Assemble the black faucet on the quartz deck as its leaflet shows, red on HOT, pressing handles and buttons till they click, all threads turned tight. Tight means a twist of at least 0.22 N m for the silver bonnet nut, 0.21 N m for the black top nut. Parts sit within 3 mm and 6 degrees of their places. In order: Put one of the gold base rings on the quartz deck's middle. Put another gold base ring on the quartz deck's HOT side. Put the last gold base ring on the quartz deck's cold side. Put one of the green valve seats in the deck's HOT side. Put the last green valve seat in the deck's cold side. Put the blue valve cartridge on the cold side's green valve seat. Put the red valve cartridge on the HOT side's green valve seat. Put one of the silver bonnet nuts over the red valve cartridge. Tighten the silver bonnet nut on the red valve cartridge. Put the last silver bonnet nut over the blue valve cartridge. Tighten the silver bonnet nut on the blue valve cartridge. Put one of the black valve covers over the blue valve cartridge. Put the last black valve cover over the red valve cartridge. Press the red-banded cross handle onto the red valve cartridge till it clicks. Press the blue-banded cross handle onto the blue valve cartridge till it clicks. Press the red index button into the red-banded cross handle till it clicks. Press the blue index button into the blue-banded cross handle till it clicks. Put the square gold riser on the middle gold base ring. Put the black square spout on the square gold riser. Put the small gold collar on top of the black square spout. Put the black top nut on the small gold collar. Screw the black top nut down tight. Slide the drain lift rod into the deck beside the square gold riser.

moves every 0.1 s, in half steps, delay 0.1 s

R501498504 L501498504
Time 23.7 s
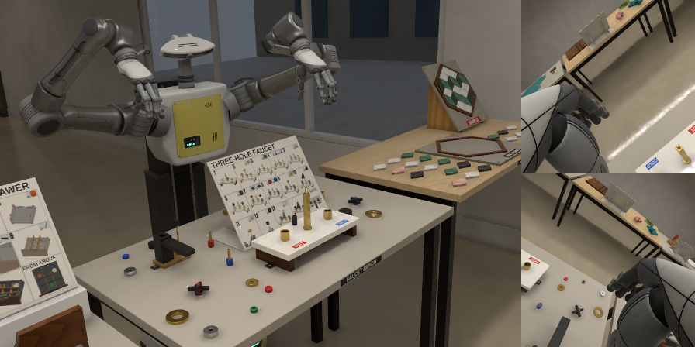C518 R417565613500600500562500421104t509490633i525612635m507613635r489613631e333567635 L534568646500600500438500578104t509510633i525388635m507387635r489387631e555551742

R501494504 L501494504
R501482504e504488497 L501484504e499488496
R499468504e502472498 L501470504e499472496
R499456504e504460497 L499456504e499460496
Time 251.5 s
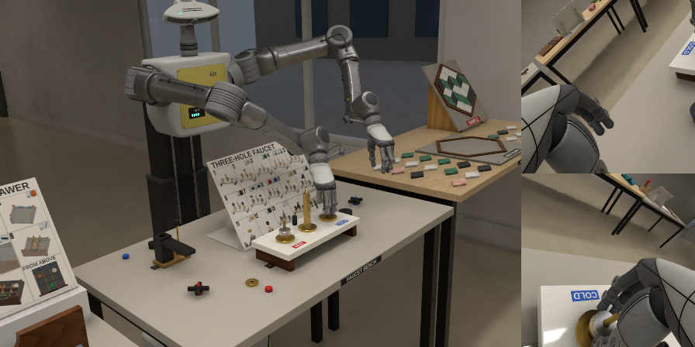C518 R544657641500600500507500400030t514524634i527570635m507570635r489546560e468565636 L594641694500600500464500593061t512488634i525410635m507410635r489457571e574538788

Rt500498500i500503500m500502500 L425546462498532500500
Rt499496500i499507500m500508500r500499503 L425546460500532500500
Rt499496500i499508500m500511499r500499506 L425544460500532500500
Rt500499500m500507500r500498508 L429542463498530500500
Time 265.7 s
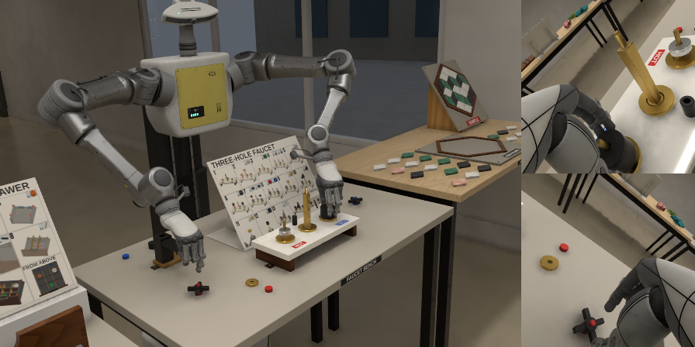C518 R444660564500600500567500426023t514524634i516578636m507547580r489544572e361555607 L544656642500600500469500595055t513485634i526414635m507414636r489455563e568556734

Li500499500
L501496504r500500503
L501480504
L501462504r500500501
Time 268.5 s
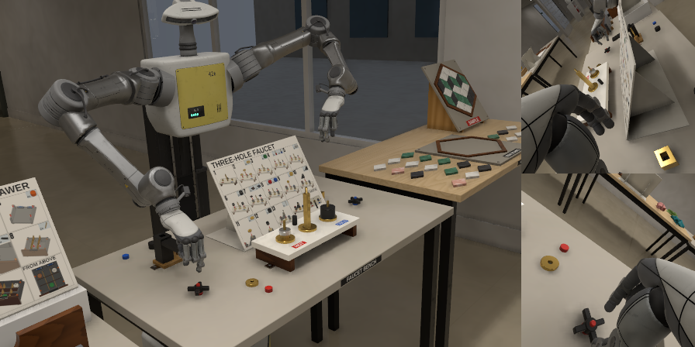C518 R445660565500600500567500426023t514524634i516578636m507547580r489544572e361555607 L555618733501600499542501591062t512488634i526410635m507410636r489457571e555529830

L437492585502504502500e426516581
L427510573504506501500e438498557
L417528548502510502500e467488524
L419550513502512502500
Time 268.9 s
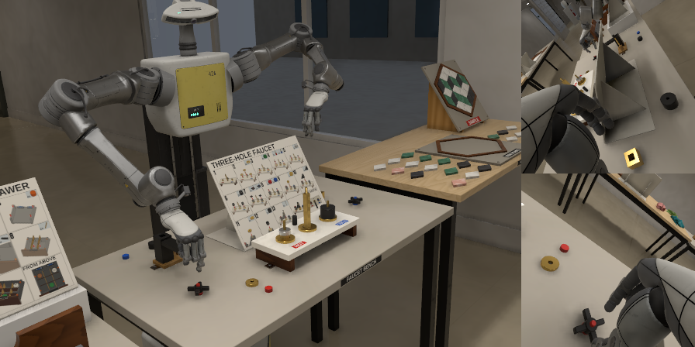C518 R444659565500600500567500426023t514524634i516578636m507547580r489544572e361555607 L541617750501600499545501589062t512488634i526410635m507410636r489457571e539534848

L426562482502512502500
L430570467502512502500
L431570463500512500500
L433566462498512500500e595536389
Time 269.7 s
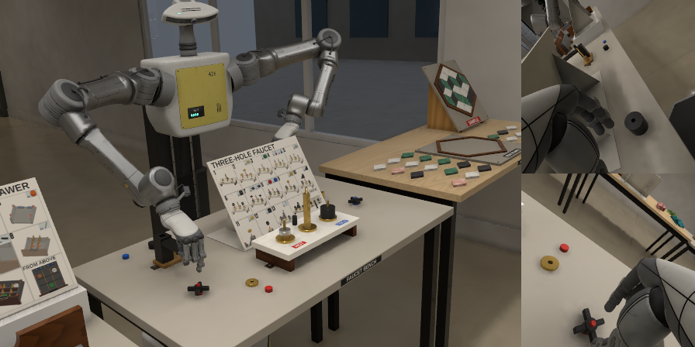C518 R445659565500600500567500426023t514524634i516578636m507547580r489544572e361555607 L510645741500600500560500580062t512488634i526410635m507410636r489457571e568544813

L441558463500508500500
L453548471498508500500e494630489
L465536481498506498500e490594491
L480522491e492552491
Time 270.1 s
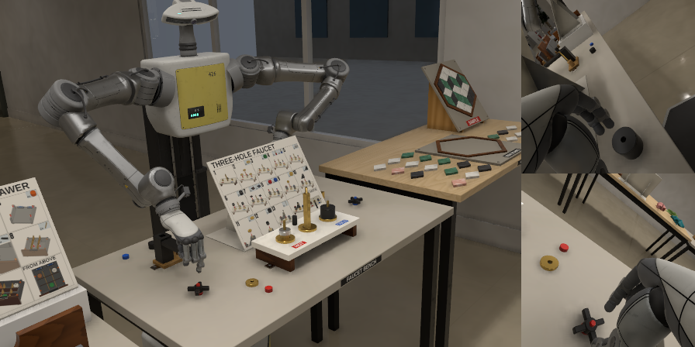C518 R444659564500600500567500426023t514524634i516578636m507547580r489544572e361555607 L497659732499600501566500575062t512488634i526410635m507410636r489457571e572573804

L491508497
hold
hold
L500502502
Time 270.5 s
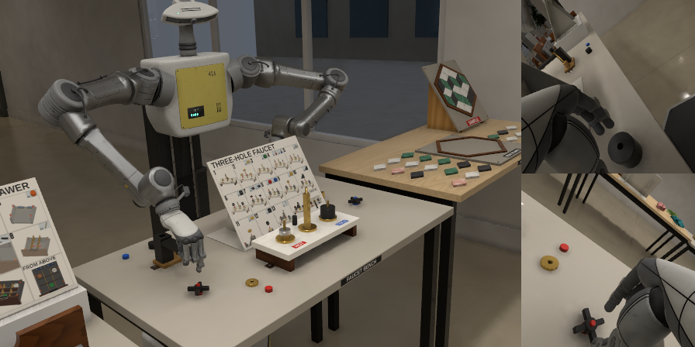C518 R444660564500600500567500426023t514524634i516578636m507547580r489544572e361555607 L495661730500600500567500574062t512488634i526410635m507410636r489457571e571581803

L493512495e497522494
L486522486e492544491
L486526486e487550492
L488526490500502500500e484548503
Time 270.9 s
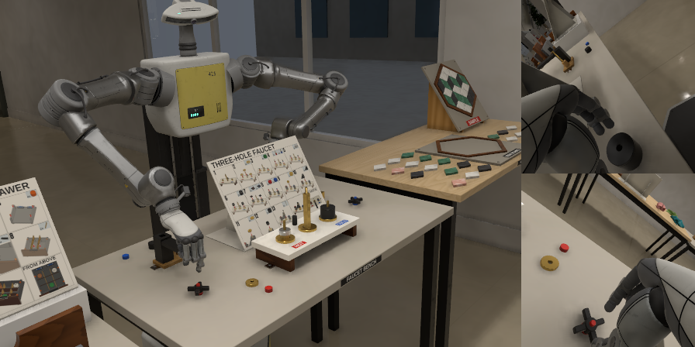C518 R444659565500600500567500426023t514524634i516578636m507547580r489544572e361555607 L493664729500600500567500575062t512488634i526410635m507410636r489457571e570585802

L491526495e485540508
L496524501e485532510
L498522502e487524510
L498520502e489520508
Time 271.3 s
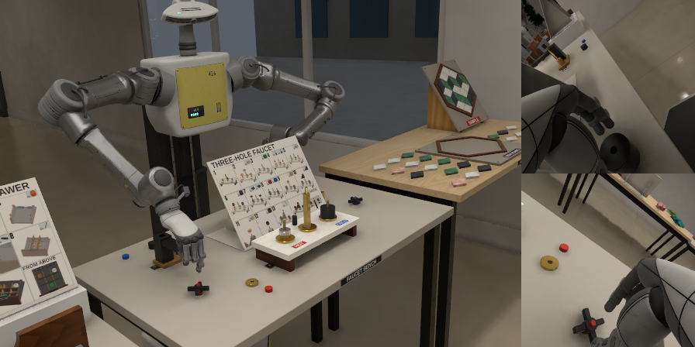C518 R444659564500600500567500426023t514524634i516578636m507547580r489544572e361555607 L492670727500600500567500574062t512488634i526410635m507410636r489457571e566594804

hold
L500502502
hold
hold
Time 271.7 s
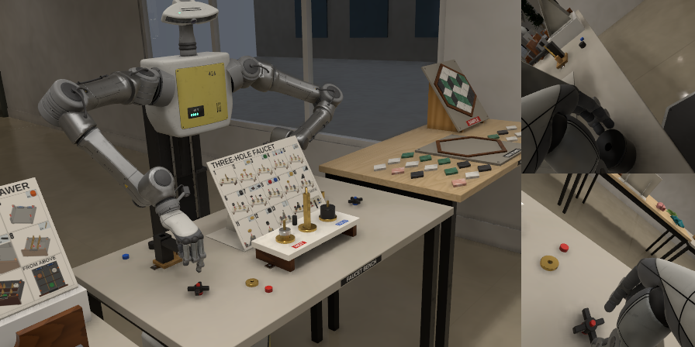C518 R444660564500600500567500426023t514524634i516578636m507547580r489544572e361555607 L492673727500600500567500574062t512488634i526410635m507410636r489457571e565597805

Lt500498500i500502500m500502500
Lt501495500i500505500m500505500
Li500505500m500505500e495508507
Lt501496500i500505500m500505500
L498500502t501496500i500505500m500505500
Lt501496500i500505500m500506500
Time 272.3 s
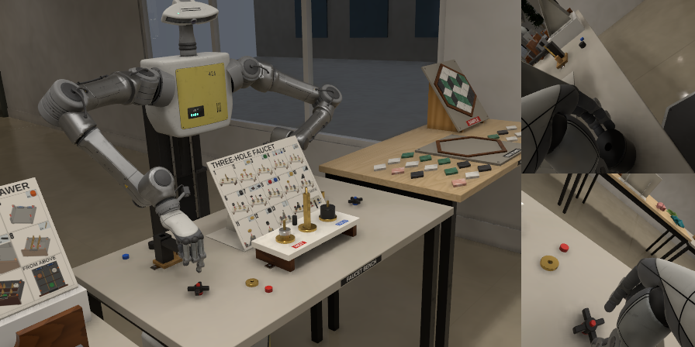C518 R444660565500600500567500426023t514524634i516578636m507547580r489544572e361555607 L492673727500600500567500574052t513484634i526415635m507415636r489457571e564598806

Lt501496500i500505500m500505500
Lt501496500i500505500m500506500
Lt501496500i500505500m500506500
Lt500499500i500501500m500501500
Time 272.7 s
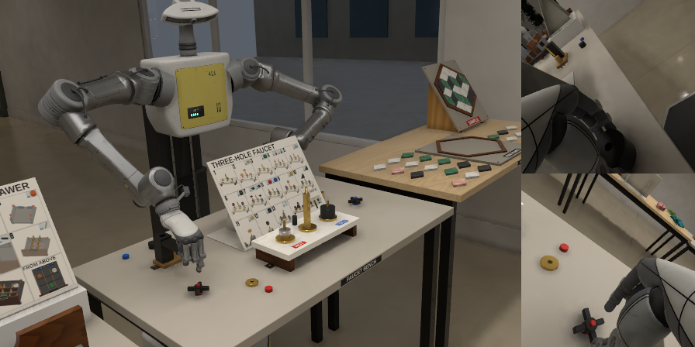C518 R444660564500600500567500426023t514524634i516578636m507547580r489544572e361555607 L492673727500600500567500574043t514480634i526421635m507421636r489457571e564598806

Lt500492499i499502500m500503499r500500499
Lt501485498i499505499m500505498r500500497
L498496502t501481496i499508498m500508497
L498482502t501483496r500500497e497500509
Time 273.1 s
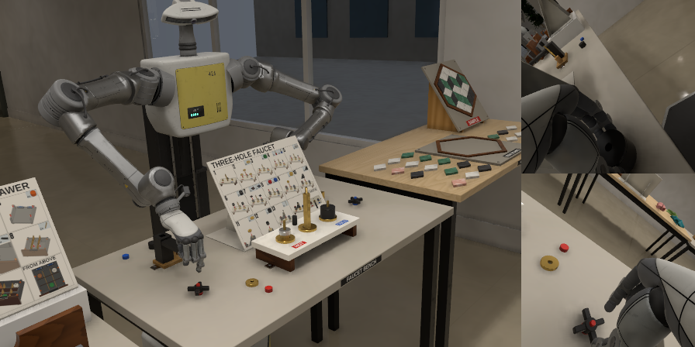C518 R444659565500600500567500426023t514524634i516578636m507547580r489544572e361555607 L492673727500600500567500574040t514479634i526422636m507423636r489457569e564598806

L500468502t501482496i499510498m499510497r500500497e495500517
L507456507t501482496r500500497e496490523
L516448514500502500500t501482496r500500497e499478531
L526434522500504500500t501482496r500499497e506450538
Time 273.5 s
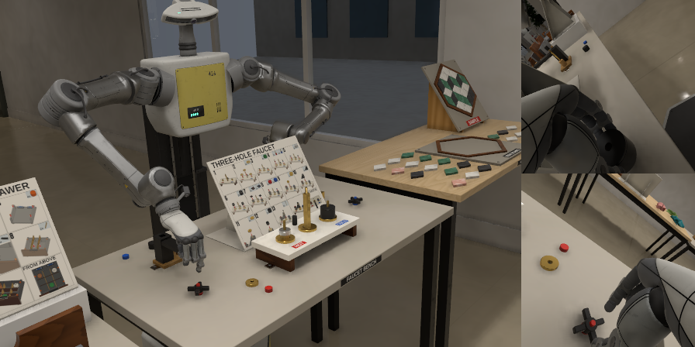C518 R444659564500600500567500426023t514524634i516578636m507547580r489544572e361555607 L493665728500600500567500574039t514478634i526422635m506423635r489457566e563597809

L537420528500506500500t501482496r500499497
L544410531500508500500t501482496m500509497r500499497
L544408533500508500500t501482496r500499498
L544406531500506500500t501482496r500499498
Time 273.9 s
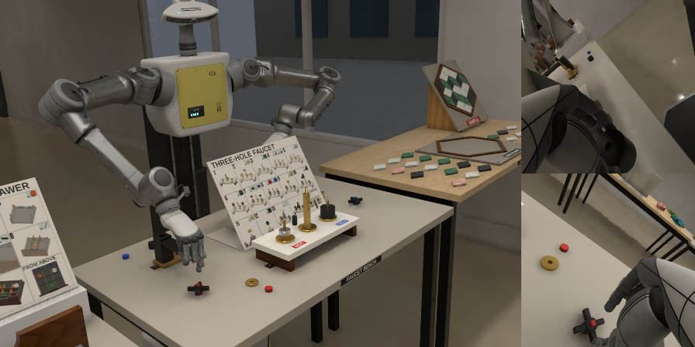C518 R445659565500600500567500426023t514524634i516578636m507547580r489544572e361555607 L502647734500600500571500570039t514478634i526422635m506423635r489455562e565580818

L546406531500506500500t501482496r500499499
L546406533500508502500t501482496r500499499
L544408533500508502500t501482496
L544408533500506500500t501482496
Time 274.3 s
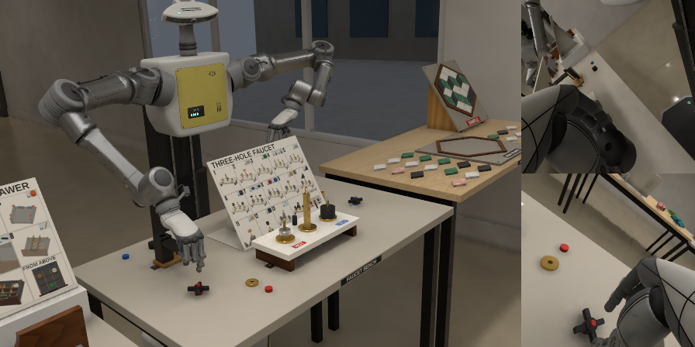C518 R445659565500600500567500426023t514524634i516578636m507547580r489544572e361555607 L511627740500600500575500566039t514478634i526422635m506423635r489454560e561553829

L546408533500506500500t501482496
L546406533500508500500t500482496
L547408525500508500500t500482496e430400516
L545412501500506500500t500482496e467462509
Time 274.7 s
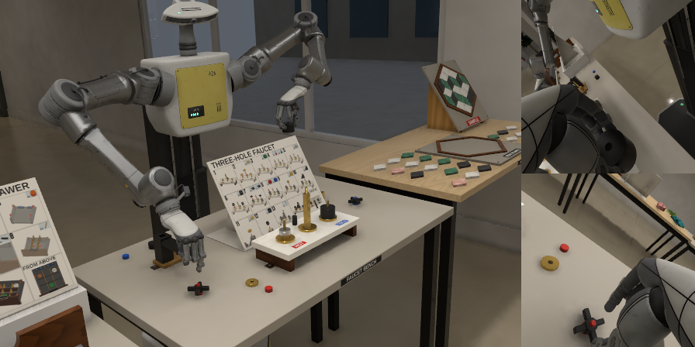C518 R445659565500600500567500426023t514524634i516578636m507547580r489544572e361555607 L521606747500600500579500562039t514478634i526422635m506423635r489454560e546523836

L540424469500504500500t500482496
L526456435t500482496
L511488409500498502500t500482496e625666437
L503506394500494502500t500482496e622664401
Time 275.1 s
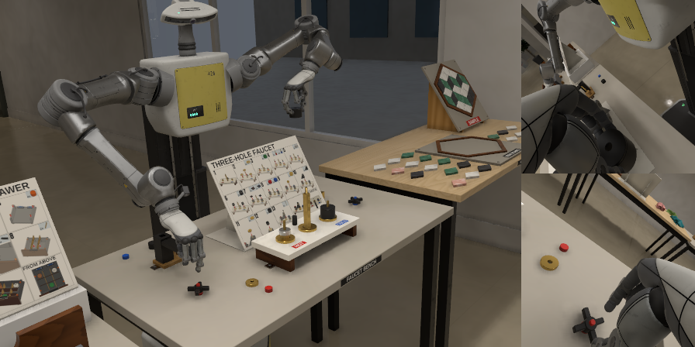C518 R444659565500600500567500426023t514524634i516578636m507547580r489544572e361555607 L527594737500600500580500560039t514478634i526422635m506423635r489454560e549526835

L494510391t500482496e597626375
L487510393500496498500t500482496
L487512393t500482496
L489512394498496498500t500482496
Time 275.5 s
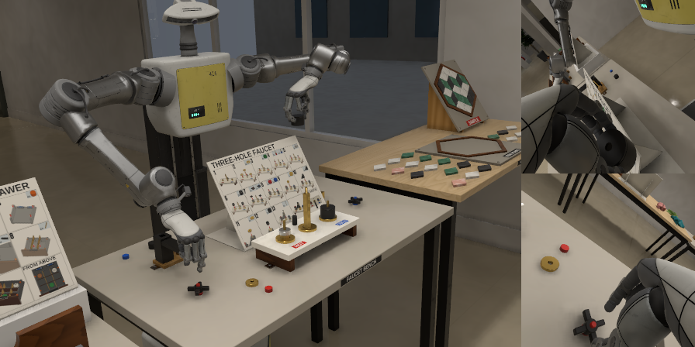C518 R445659565499600500567500426023t514524634i516578636m507547580r489544572e361555607 L527597714499600501578500562039t514478634i526422635m506423635r489454560e570555811

L491514394498496498500t500482496
L493514396498496498500t500482496
L493514396496496499500t500482496
L493514396496496499500t500482496
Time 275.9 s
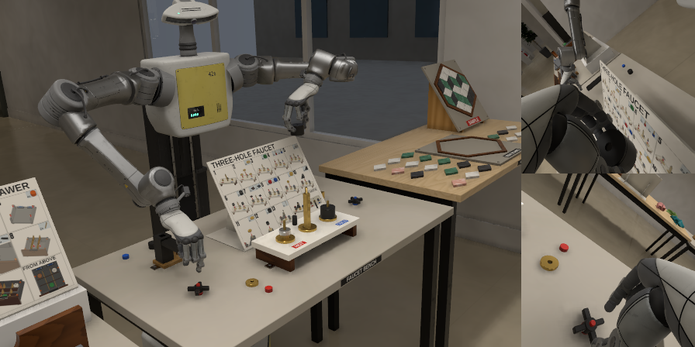C518 R445660564500600500567500426023t514524634i516578636m507547580r489544572e361555607 L525600690500600501577499564039t514478634i526422635m506423635r489454560e577564784

L493514396498496498500t499482496
L493514396498496498500t499482496
L493514396498494498500t499482496
L493514396t499482496
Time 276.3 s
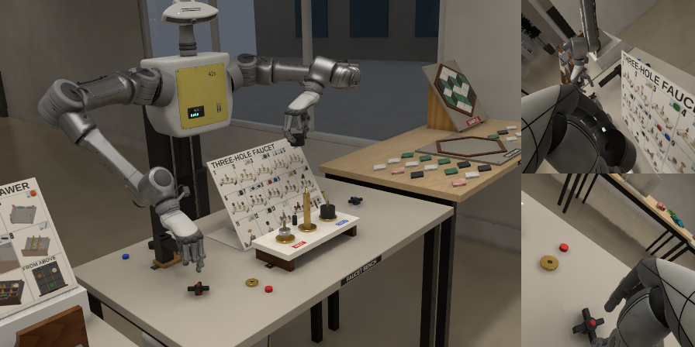C518 R444660564500600500567500426023t514524634i516578636m507547580r489544572e361555607 L523603666500600501575499566039t514478634i526422635m506423635r489454560e575567760

L495514397496496499500t499482496
L495514397496496499500t499482496
L495516397496496499500t499482496
L493518398t499482496
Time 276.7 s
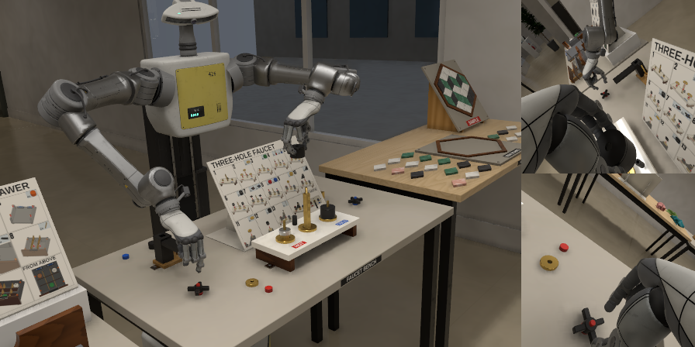C518 R444660564500600500567500426023t514524634i516578636m507547580r489544572e361555607 L521606643500600501573499569039t514479634i526422635m506423635r489454560e569569739

L492524400t499482496
L487538407498506498500t499482496
L478552416498514498500t499482496
L470568430496524499500t499482496
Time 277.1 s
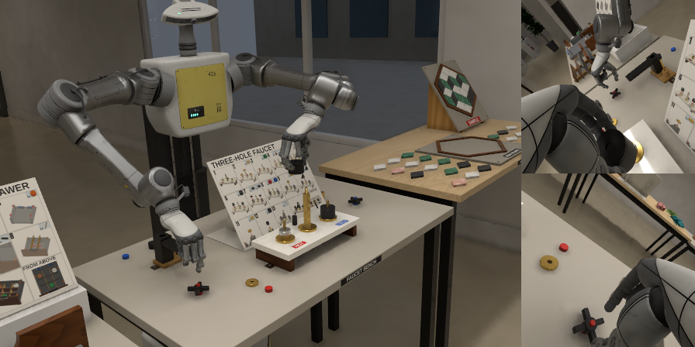C518 R444660564500600500567500426023t514524634i516578636m507547580r489544572e361555607 L518613621499600502575499566039t514478634i526422635m506423635r489454560e558571720

L467578445496530499500t499482496
L467582457496532499500t499482496
L468576467496530499500t499482496
L478560479498522498500t498482496
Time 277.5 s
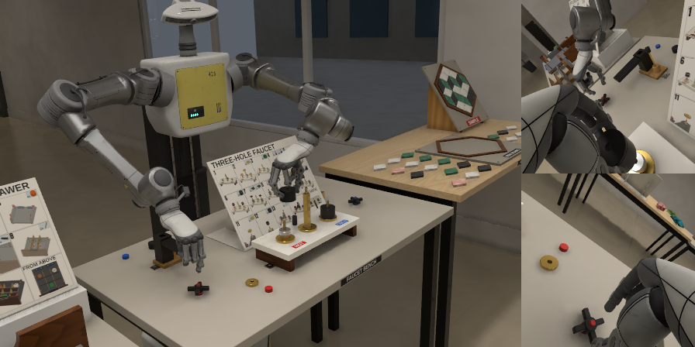C518 R444660564500600500567500426023t514524634i516578636m507547580r489544572e361555607 L510630609499600501588500548039t514478634i526422635m506423635r489454560e541579704

L489544492498512498500t498482496
L498534498t498482496
L501526504498502498500t498482496
L501514506t498482496m501509498
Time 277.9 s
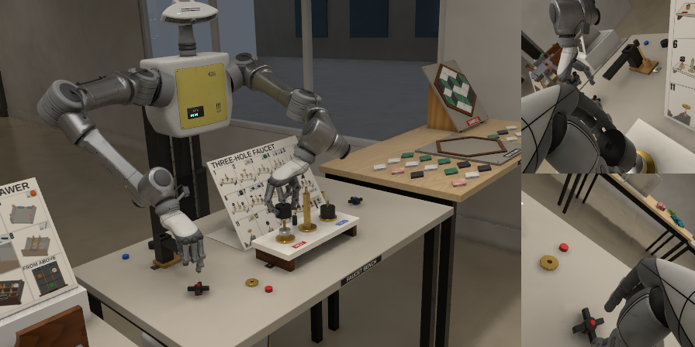C518 R444660564500600500567500426023t514524634i516578636m507547580r489544572e361555607 L507640606499600501591500541039t514479634i526422635m506423635r489454560e531583697

L501502504t498482496
Lt498482496
Lt498482496
Lt498482496m499509497
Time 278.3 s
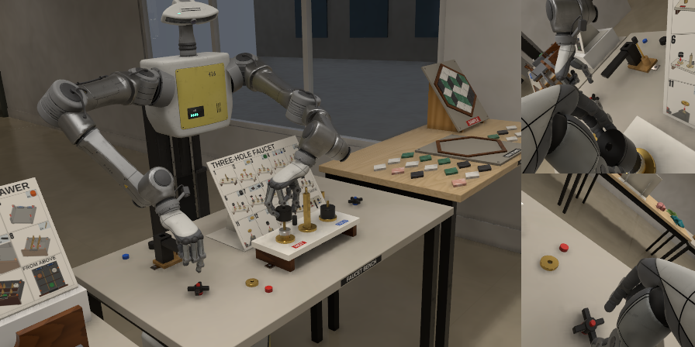C518 R444660564500600500567500426023t514524634i516578636m507547580r489544572e361555607 L507641606500600500592500540039t514479634i526422635m508423636r489454560e530584697

Lt498482496
L501496506t498482496
L501496508t498482496
Lt498482496
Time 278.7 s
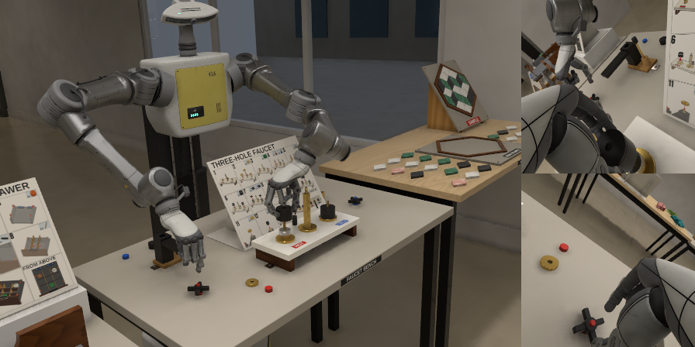C518 R444660564500600500567500426023t514524634i516578636m507547580r489544572e361555607 L508641606500600500592500540039t514479634i526422635m507423636r489454560e530584697

Lt498482496
Lt498482496
Lt498482496
L499506504t498482496
L498522502t498482496
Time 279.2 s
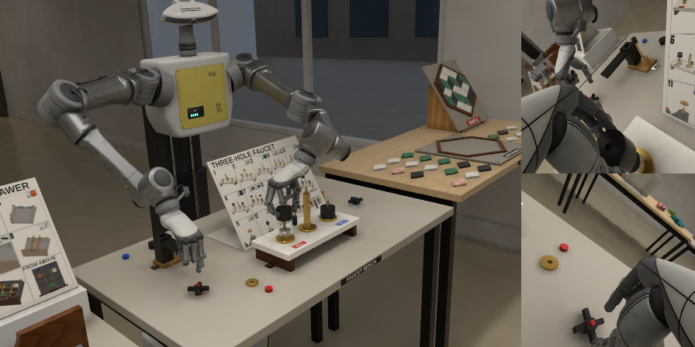C518 R444660564500600500567500426023t514524634i516578636m507547580r489544572e361555607 L508641606500600500592500540039t514479634i526422635m507423636r489454560e531584697

L498532502t498482496
L499532504t498482496
L499526506t498482496
L499516506t498482496
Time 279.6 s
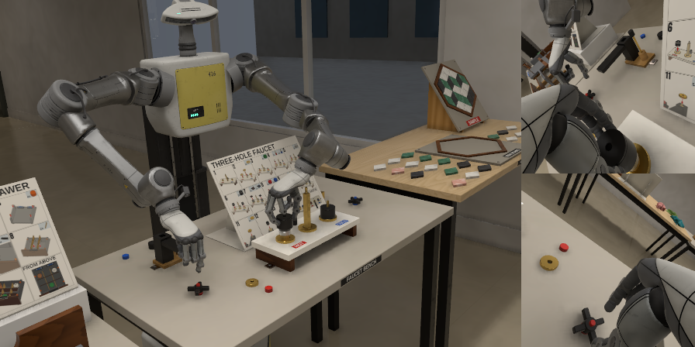C518 R444660564500600500567500426023t514524634i516578636m507547580r489544572e361555607 L508648606500600500591500540039t514479634i526422635m507423636r489454560e528587697

L499508504t498482496
L499504504t498482496
Lt498482496
L499498506t498482496
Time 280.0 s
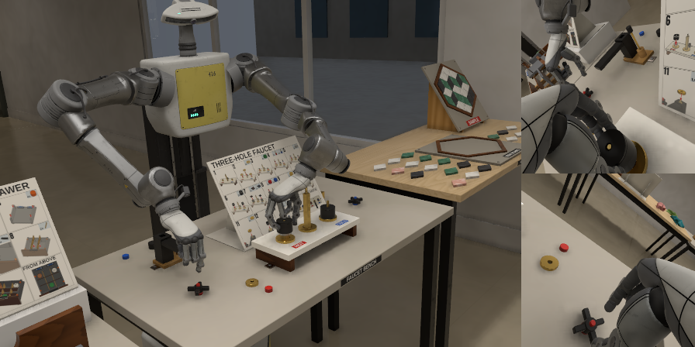C518 R444660564500600500567500426023t514524634i516578636m507547580r489544572e361555607 L508651606500600500591500540039t514479634i526422635m507423636r489454560e526588696

Lt498482496
Lt498482496
Lt498482496
L499504504t498482496
L499518504t498482496
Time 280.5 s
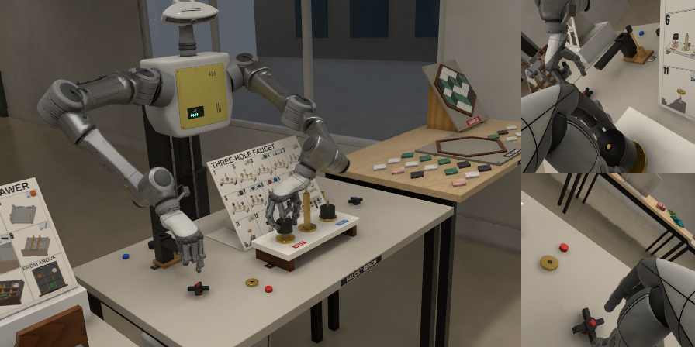C518 R444660564500600500567500426023t514524634i516578636m507547580r489544572e361555607 L508651606500600500591500540039t514479634i526422635m507423636r489454560e526588696

L499524506t498482496
L499518506t498482496
L499508506t498482496
Lt498482496
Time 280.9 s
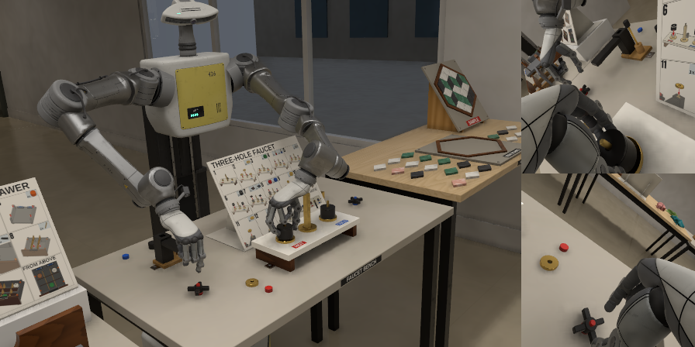C518 R444660564500600500567500426023t514524634i516578636m507547580r489544572e361555607 L508656606500600500592500540039t514479634i526422635m507423636r489454560e523590695

Lt498482496
Lt498482496
Lt498482496
Lt498482496
R500500502 Lt498486498i499507499m500507498
R507516495 Lt499495500i500502500m500502500
R512534488500498500500 Lt500501500i500499500m500499500
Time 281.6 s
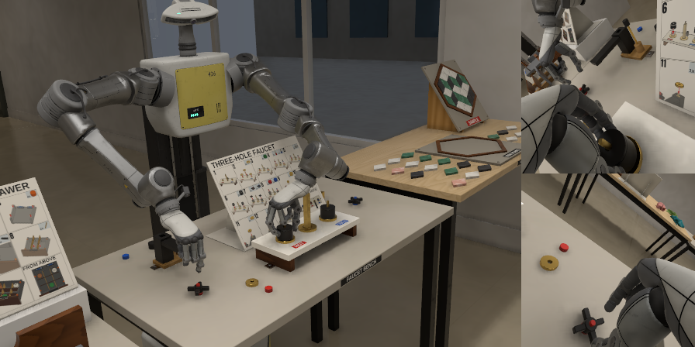C518 R444660564500600500567500426023t514524634i516578636m507547580r489544572e361555607 L507656606500600500592500540039t514479634i526422635m507423636r489454560e523590695

R512540488
R511536490 Li500499500m500499500
R506532497 Lt500501500i500499500m500499500
R502526502498500498500 Lt500503500i500497500m500497500
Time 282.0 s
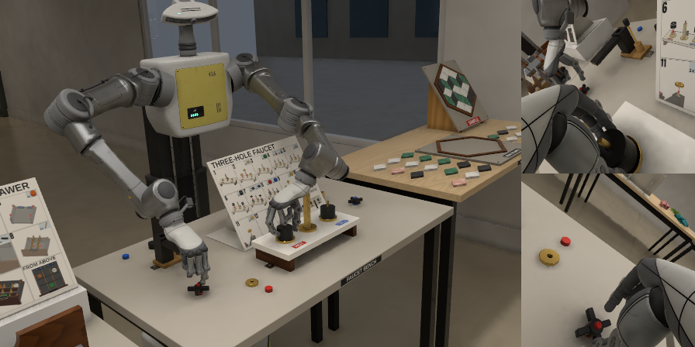C518 R447668561499600501568501427023t514524634i516578636m507547580r489544572e365562605 L508656606500600500591500540043t513481634i526421636m507422636r489454560e523590695

R498526502 Lt499507500i500493500m500492500r500501503
R498522502 L499494506t499505500r500502506
R501512504 L499476506t500502500r500503507
R503502504 L499458506r500502507
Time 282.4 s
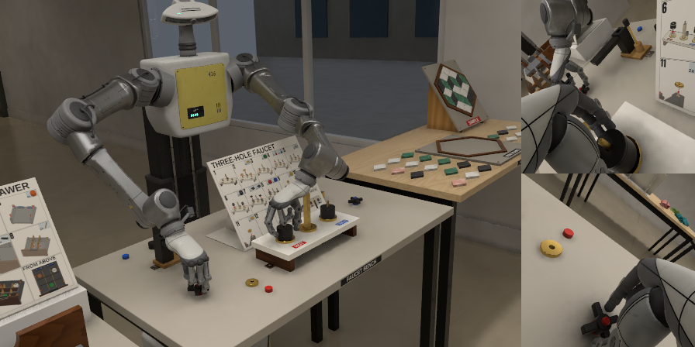C518 R447674561500600500568500427023t514524634i516578636m507547580r489544572e366568605 L508656606500600500592500540054t513486634i526415636m507415636r489455563e523590695

L496450515m500499499r500500505
L492452528500498500500
L485462557500494500500r500500502
L479472584500490502500
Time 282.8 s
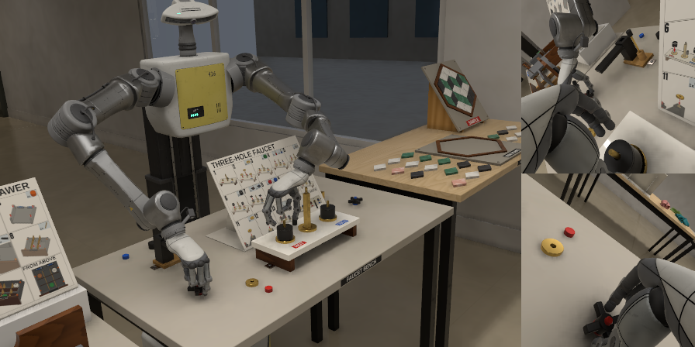C518 R447675561500600500568500427023t514524634i516578636m507547580r489544572e366569605 L507647608501600500591499541056t513485634i526414636m507413635r489456570e532587700

L481478604500490502500
L486478612500488502500e575512589
L502482611503486504500
L520488608503486504500
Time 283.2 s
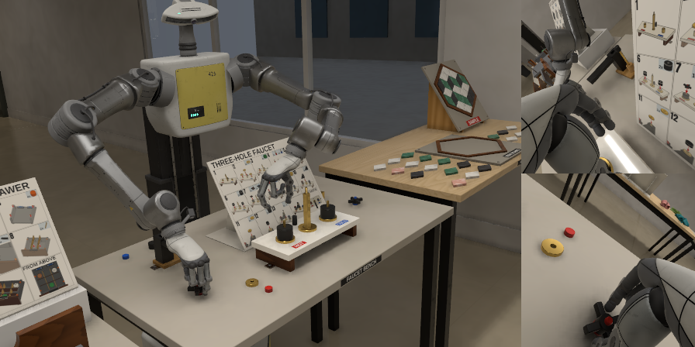C518 R447675561500600500568500427023t514524634i516578636m507547580r489544572e366569606 L503641628502600499588499548056t513485634i526414636m507413635r489457571e552589719

L537492605502484502500
L551496601502484502500
L559498598503484504500
L562500595502482502500
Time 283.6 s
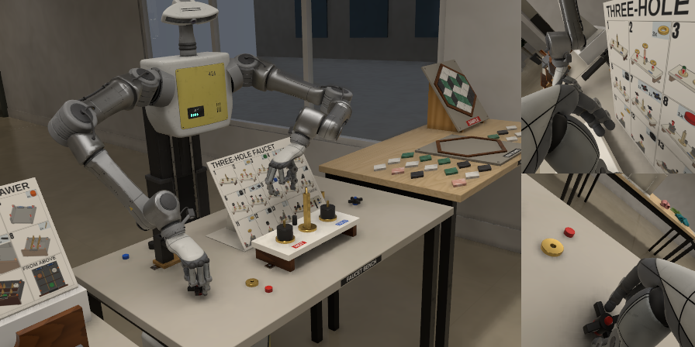C518 R447675561500600500568500427023t514524634i516578636m507547580r489544572e366569606 L511639651501600499581500559056t513485634i526414636m507413635r489457571e566588741

L562500595502482502500
L562500593502484502500
L562500595502484502500
L562500595500482500500
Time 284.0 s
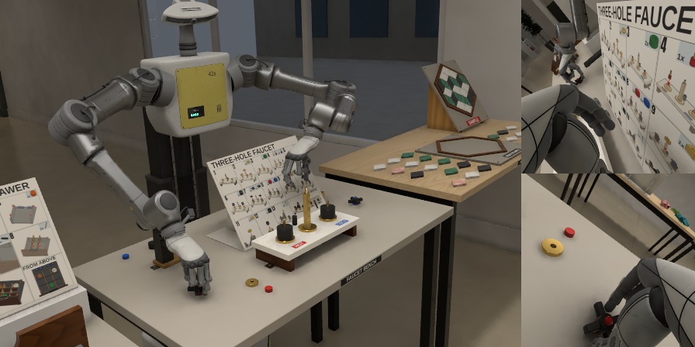C518 R447675561500600500568500427023t514524634i516578636m507547580r489544572e366569606 L524640671500600500573500569056t513485634i526414636m507413635r489457571e573585766

L562500595500482500500
L562500593502484500500
R498498502 L565504591502484500500
L569508586502484502500
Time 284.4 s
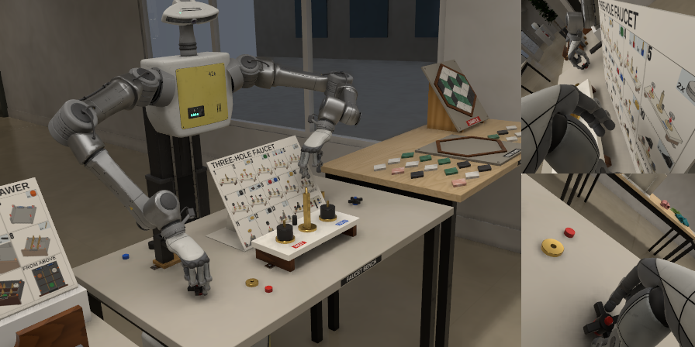C518 R447675561500600500568500427023t514524634i516578636m507547580r489544572e366569606 L538640691500600499563500578056t513485634i526414636m507413635r489457571e573580792

L575520575502484502500
L583532561500484500500
L588544544500486500500
L590552530502488500500
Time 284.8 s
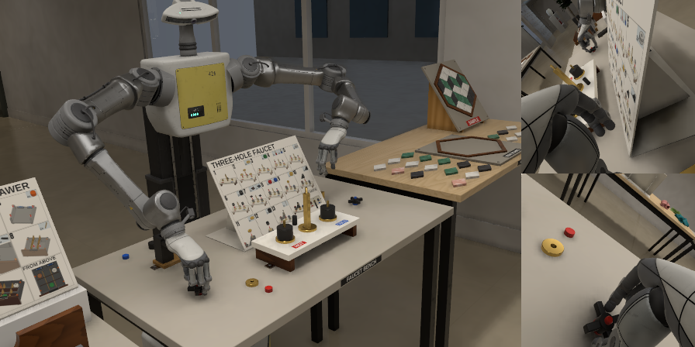C518 R447675561500600500568500427023t514524634i516578636m507547580r489544572e366569606 L555644707500600500553501585056t513485634i526414636m507413635r489457571e569575810

L586556518502490498500
L579552511500492498500
L562540508500494498500
L541528505500496498500
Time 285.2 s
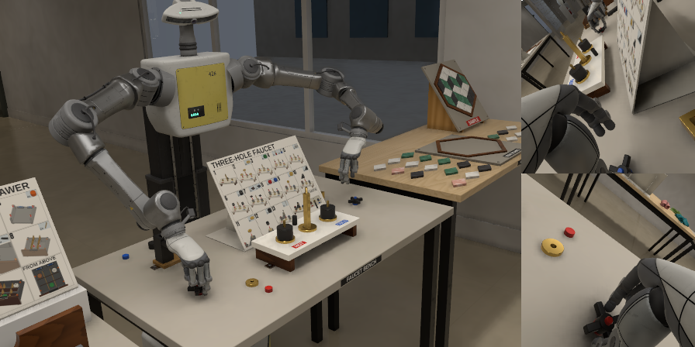C518 R447675561500600500568500427023t514524634i516578636m507547580r489544572e366569605 L574655712499600500546501589056t513485634i526414636m507413635r489457571e568581811

L519514503
hold
hold
hold
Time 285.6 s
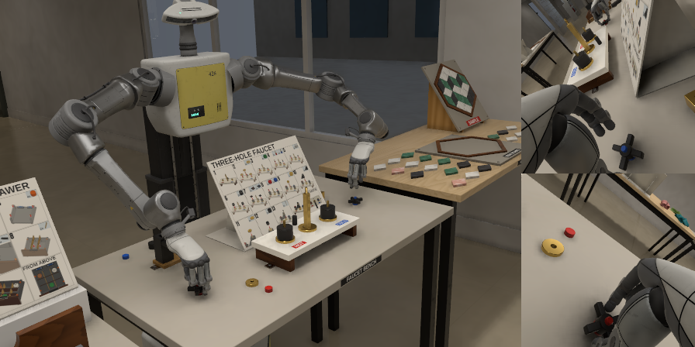C518 R447675561500600500568500427023t514524634i516578636m507547580r489544572e366569606 L580659712499600500545500589056t513485634i526414636m507413635r489457571e567584810

hold
hold
L498500500
L498500498
hold
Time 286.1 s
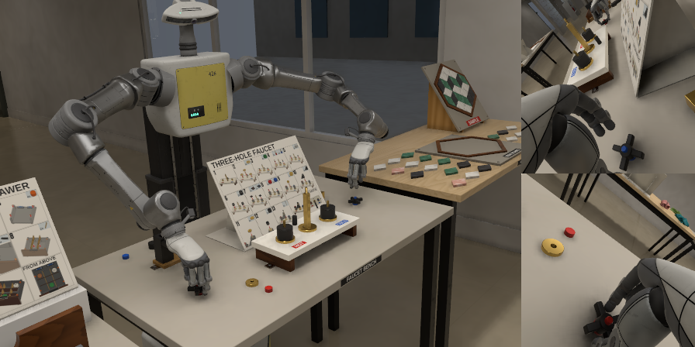C518 R447675561500600500568500427023t514524634i516578636m507547580r489544572e366569606 L580659712500600500545500589056t513485634i526414636m507413635r489457571e567584810

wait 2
Li499499500m500501500
Lt499505501i498493501m499512496
Lt498514501i495484501m498528482
Lt497520500i494480500m499535461
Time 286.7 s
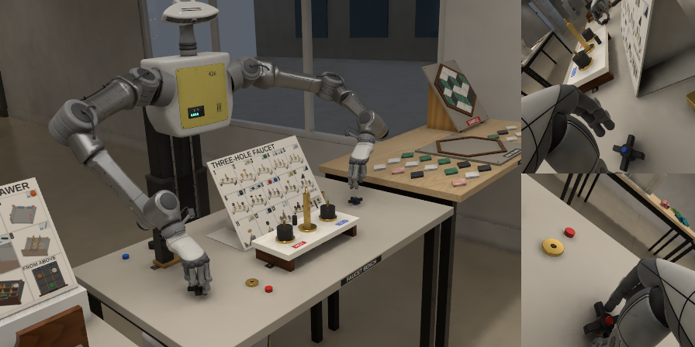C518 R447675561500600500568500427023t514524634i516578636m507547580r489544572e366569606 L580660712500600500545500589056t513486634i525412636m507416634r489457571e567584810

Lt497519498i493482498m501527456
Lm501512466
Lm501503484
Li499498499m500501494
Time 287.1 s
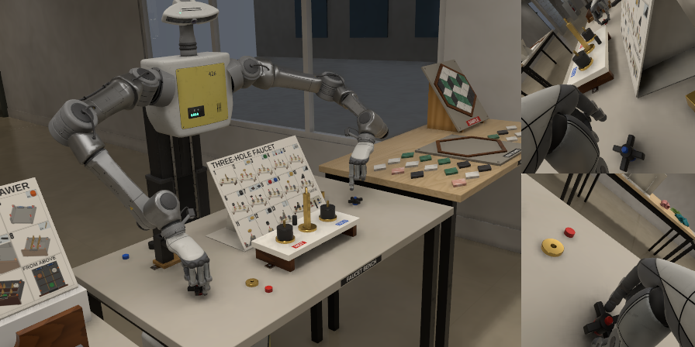C518 R447675561500600500568500427023t514524634i516578636m507547580r489544572e366569606 L580660712500600500545500589071t509508633i518390635m506453587r489457571e567584810

Lm500500497
Rt501503500i500496500 Lt501495501i499503501
Rt501505500i500494500 Lt501491501i499505500
Rt501505500i500494500 Lt502489501i500508500
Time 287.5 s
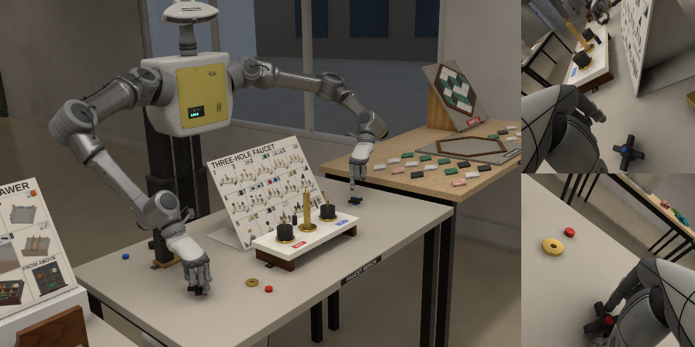C518 R447675561500600500568500427022t514524634i516577636m507547580r489544572e366569606 L580660712500600500545500589070t509509633i517392636m506453580r489457571e567584810

Rt501504500i500494500 Lt502489500i500509499
Rt501504500i500494500 Lt502490500i500509500
Rt500504500i500494500 Lt502490500i500510500
Rt501504500i501493500 Lt502490500i500511500
